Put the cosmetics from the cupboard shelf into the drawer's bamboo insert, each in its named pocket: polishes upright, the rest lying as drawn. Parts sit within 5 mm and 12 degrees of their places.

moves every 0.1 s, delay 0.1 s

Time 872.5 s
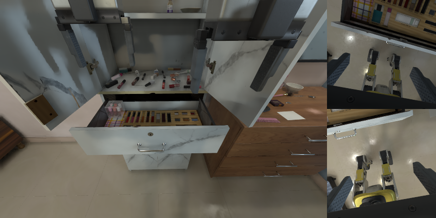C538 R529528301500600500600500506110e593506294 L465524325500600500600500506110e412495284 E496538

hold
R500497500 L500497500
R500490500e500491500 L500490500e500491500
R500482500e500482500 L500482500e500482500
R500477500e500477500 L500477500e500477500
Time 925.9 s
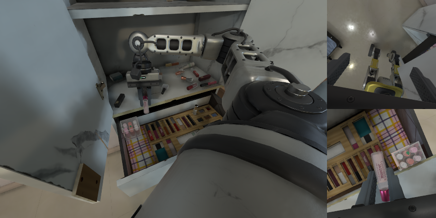C545 R484583335502597474402497482020e555532347 L407516255501600501557498582110e404486187 E450545

R538534463497492498500
R534541467498493499500
R530546472499493499500
R524548479498493499500
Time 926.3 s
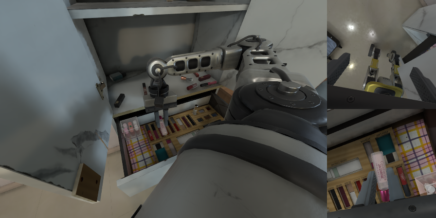C545 R500597319508596472404500471020e567535342 L407516255501600501557498582110e404486187 E450545

R519546486498494499500
R513537493498496499500
R507525497497497499500
R502513499
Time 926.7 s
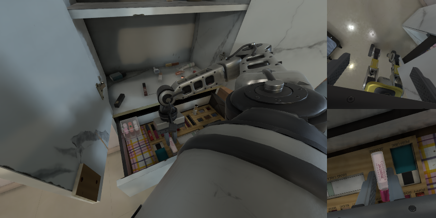C545 R508615313512595470407500464020e569539341 L407516255501600501557498582110e404486187 E450545

R501505500499499500500
hold
hold
R500503500
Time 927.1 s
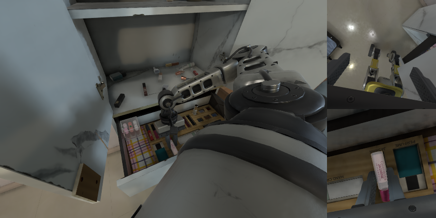C545 R509620312513594468408500461020e568540342 L407516255501600501557498582110e404486187 E450545

R500506500
R500507500
R500505500501500500514
R500503500501500500512
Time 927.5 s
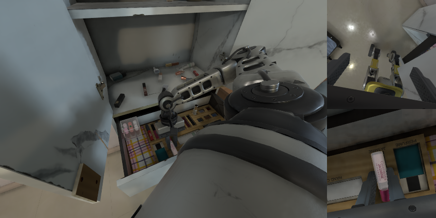C545 R509622312513594468408500461020e567540342 L407516255501600501557498582110e404486187 E450545

hold
hold
hold
hold
R500493500
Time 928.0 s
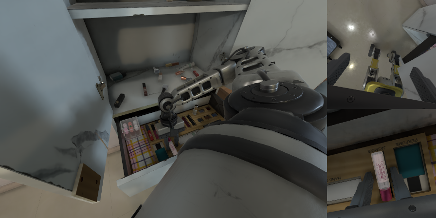C545 R509623312513594469408500461032e567541342 L407516255501600501557498582110e404486187 E450545

R500485501500499500500
R505475505503495501500
R511468510506489502500
R519463520508480502500
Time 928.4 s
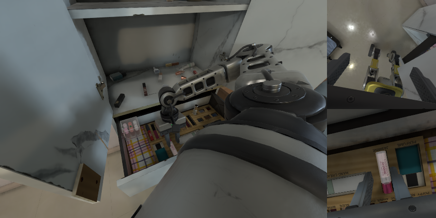C545 R511615314513595472410500457032e570539341 L407516255501600501557498582110e404486187 E450545

R525461531508474501500
R526462539505473500500
R524465544501474498500e519495486
R522467547498475497500e511499491
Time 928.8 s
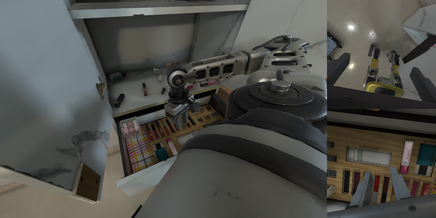C545 R521598328519597487431504428032e580532334 L407516255501600501557498582110e404486187 E450545

R521468548496476498500e507500495
R522469549497476499500e506499495
R524471549499475500500e506499496
R526475549500474500500e505499495
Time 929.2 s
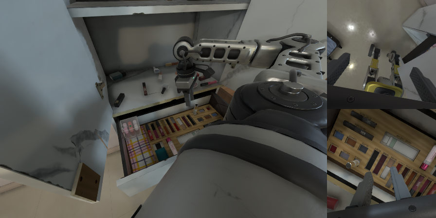C545 R530584348524597491461501408032e585532330 L407515255501600501557498582110e404486187 E450545

R527481550500474500500e504500497
R528490552501474499500e502501498
R529497554501473498500
R530502554501472497500
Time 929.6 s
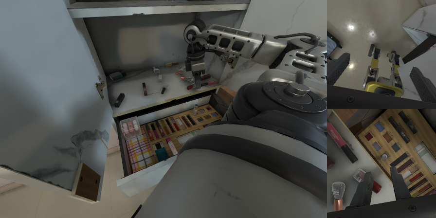C545 R542577370526597501499501400032e586532328 L407515255501600501557498582110e404486187 E450545

R529504553502473496500
R527505550502475495500
R524506544502477495500
R519505533501482496500
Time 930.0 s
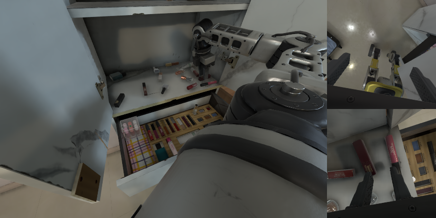C545 R554579391528595512536500407032e585531330 L407515255501600501557498582110e404486187 E450545

R512503522501489497500
R505502511501495498500
R502501504501498499500
hold
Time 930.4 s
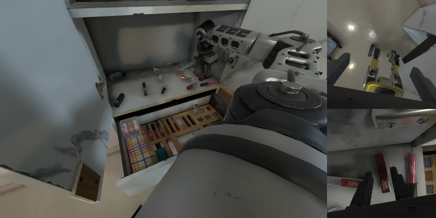C545 R558580399530594516549499413032e583531331 L407515255501600501557498582110e404486187 E450545

hold
R500502500
R501505500500501500500
R501509500
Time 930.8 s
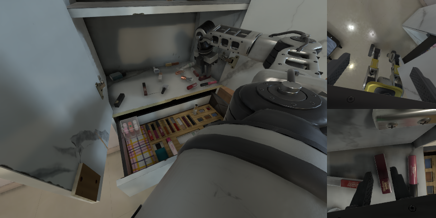C545 R558581399530594517550500413032e584531331 L407515255501600501557498582110e404486187 E450545

R501512500
R500509500
hold
hold
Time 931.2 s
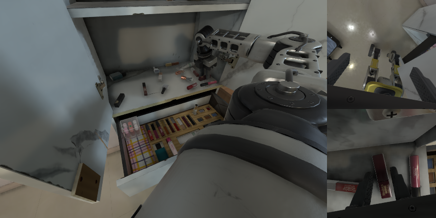C545 R559585399530594516549500413032e584531331 L407515255501600501557498582110e404486187 E450545

R500500500500500500483
hold
hold
hold
R500500500501500500495
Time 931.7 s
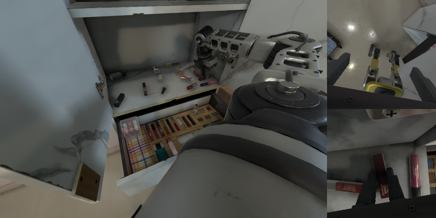C545 R559585399530594516549500413019e584531331 L407515255501600501557498582110e404486187 E450545

hold
R500500500500500500500
hold
hold
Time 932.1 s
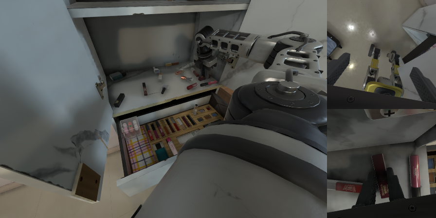C545 R558585399530594517549500413019e584531331 L407515255501600501557498582110e404486187 E450545

R500493500
R499485499
R497482492499496500500
R494484483498490501500
